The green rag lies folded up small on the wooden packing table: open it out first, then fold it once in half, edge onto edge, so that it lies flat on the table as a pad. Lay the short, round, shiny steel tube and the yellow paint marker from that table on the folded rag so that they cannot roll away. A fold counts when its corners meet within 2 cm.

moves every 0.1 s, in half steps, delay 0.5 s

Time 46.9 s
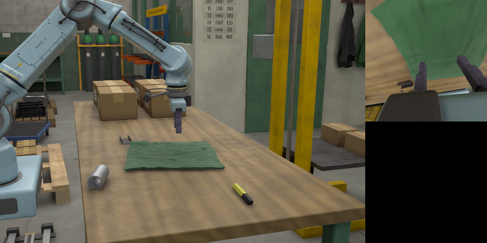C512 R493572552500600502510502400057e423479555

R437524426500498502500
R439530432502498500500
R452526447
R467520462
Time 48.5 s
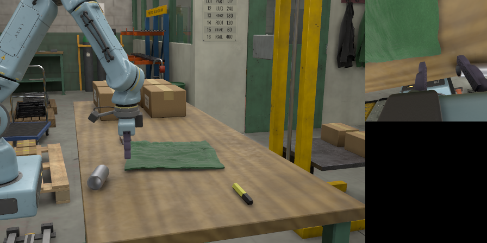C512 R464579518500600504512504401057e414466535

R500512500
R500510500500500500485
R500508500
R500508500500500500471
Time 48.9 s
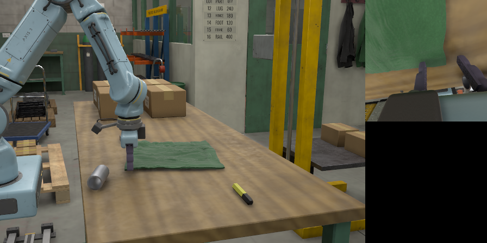C512 R465589520499600504511504401057e421471537

hold
hold
hold
R500508500498500502486
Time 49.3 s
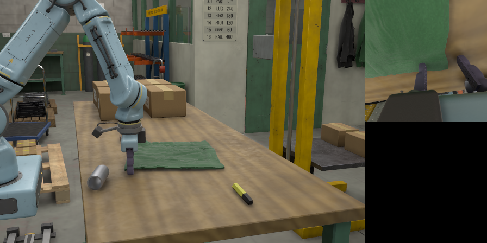C512 R465591520500600504511504401054e423473538

hold
hold
R500508500500500500500
R500508500500500500486
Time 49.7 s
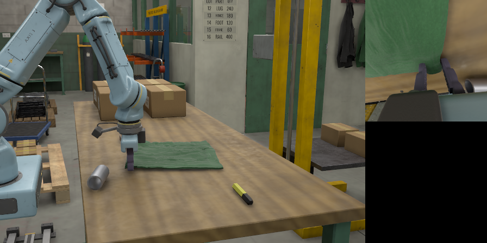C512 R465591520500600505511504401028e423473537

hold
hold
hold
hold
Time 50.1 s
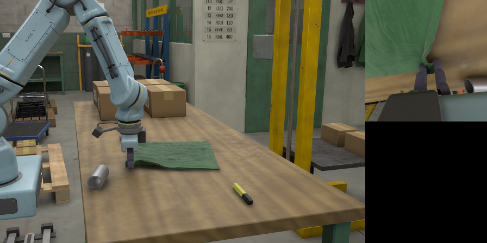C512 R465591520499600504511504401014e423473538

hold
hold
hold
hold
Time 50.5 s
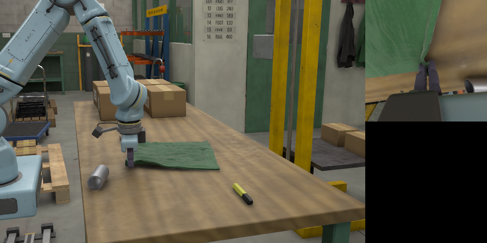C512 R465591520500600504511504401004e423473538

hold
hold
hold
hold
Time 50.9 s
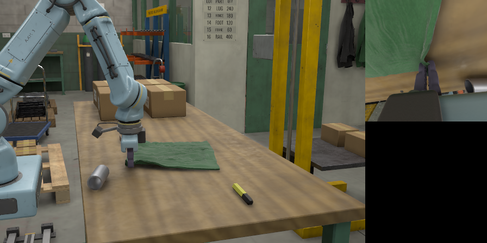C512 R465591520500600504510504401004e423473538

hold
hold
hold
hold
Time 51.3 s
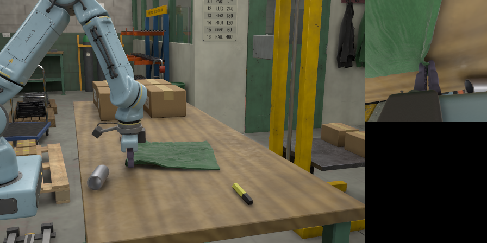C512 R465591520500600504510504401004e423473538

hold
hold
hold
hold
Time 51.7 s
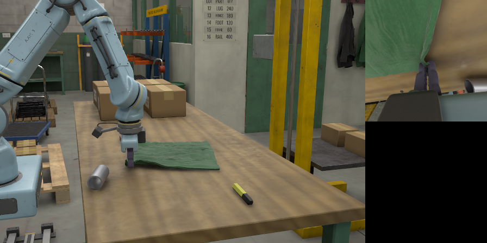C512 R465591520500600504510504401004e423473538

hold
hold
hold
hold
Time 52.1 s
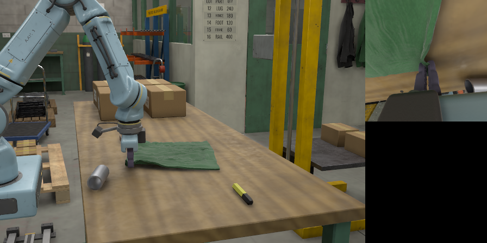C512 R465591520500600504510504401004e423473538

hold
hold
hold
hold
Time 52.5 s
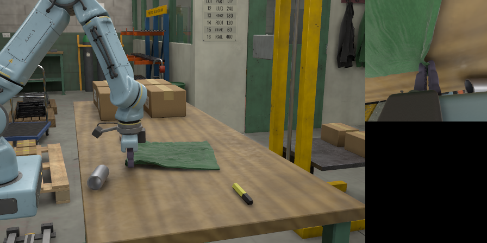C512 R465591520500600504510504401004e423473538

hold
hold
hold
hold
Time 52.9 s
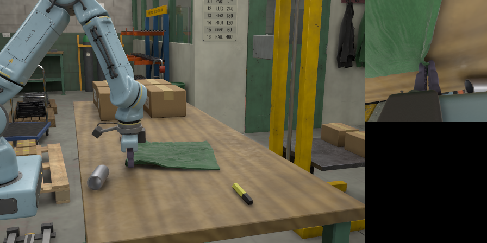C512 R465591520500600504510504401004e423473538

hold
hold
hold
hold
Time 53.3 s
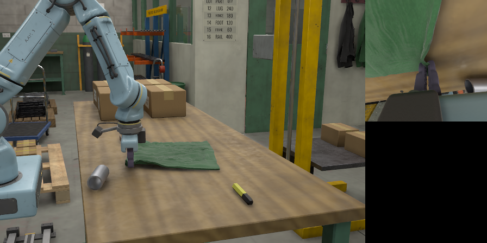C512 R465591520500600504510504401004e423473538

hold
hold
hold
hold
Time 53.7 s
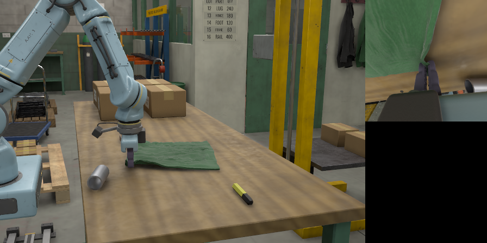C512 R465591520500600504510504401004e423473538

hold
hold
hold
hold
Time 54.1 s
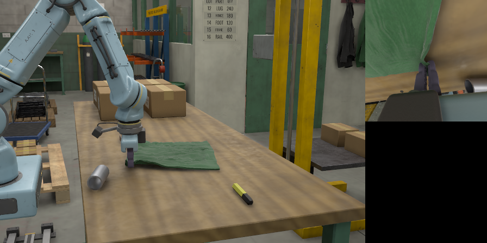C512 R465591520500600504510504401004e423473538

hold
hold
hold
hold
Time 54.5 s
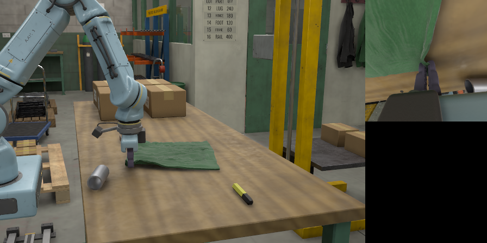C512 R465591520500600504510504401004e423473538

hold
hold
hold
R500488504
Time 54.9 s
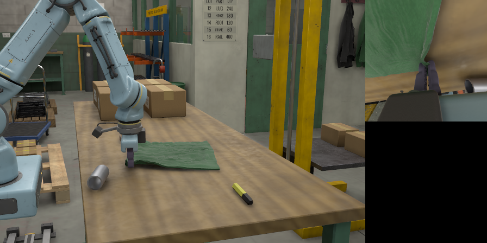C512 R465591520500600504510504401004e423473538

R499466512496500500500
R498440532492500499500
R496428554490500499500
R493442573486500499500e431480541
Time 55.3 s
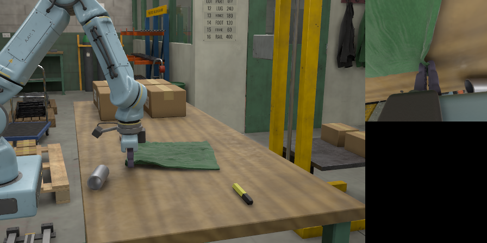C512 R465591520500600504510504401004e423473538

R492464587482500499500e444494552
R491492595480502499500
R491516597478502498500
R494530577482500497500
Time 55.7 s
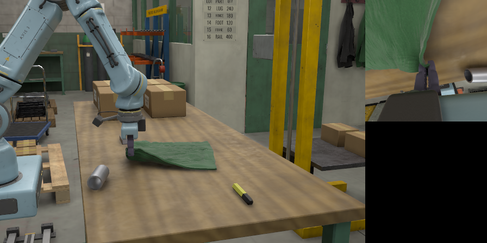C512 R465579526500600500510500401004e412468543

R496528552490500499500
R498518526496500500500
hold
hold
